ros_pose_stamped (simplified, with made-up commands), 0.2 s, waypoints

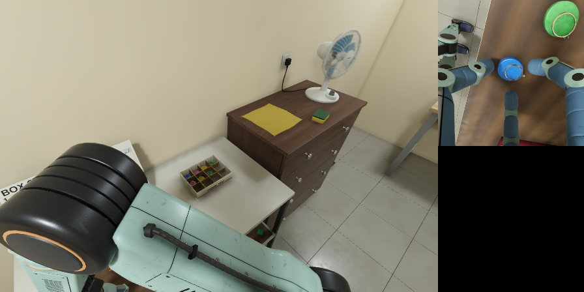R 320 325 39, -1 0 -100, 99 -14 -1, 46, tips 0 -31 147, 26 16 147, -27 16 147. Base. Camera 36 159 779, 61 -46 -65, -60 -80 0
pose: {position: {x: 0.3199, y: 0.3246, z: 0.0392}, orientation: {x: -0.755, y: -0.656, z: 0.004, w: 0.000}}
gripper: {position: 0.0458}
thumb: {thumb_x: 0.0000, thumb_y: -0.0310, thumb_z: 0.1470}
index: {index_x: 0.0264, index_y: 0.0155, index_z: 0.1468}
middle: {middle_x: -0.0268, middle_y: 0.0158, middle_z: 0.1473}
base: {forward: 0.0000, left: 0.0000, turn_left: 0.000}

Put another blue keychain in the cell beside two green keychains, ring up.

pose: {position: {x: 0.3199, y: 0.3246, z: 0.0302}, orientation: {x: -0.752, y: -0.659, z: 0.004, w: 0.000}}
gripper: {position: 0.0389}
thumb: {thumb_x: 0.0000, thumb_y: -0.0250, thumb_z: 0.1470}
index: {index_x: 0.0214, index_y: 0.0125, index_z: 0.1468}
middle: {middle_x: -0.0208, middle_y: 0.0118, middle_z: 0.1473}
base: {forward: -0.0002, left: 0.0002, turn_left: 0.000}
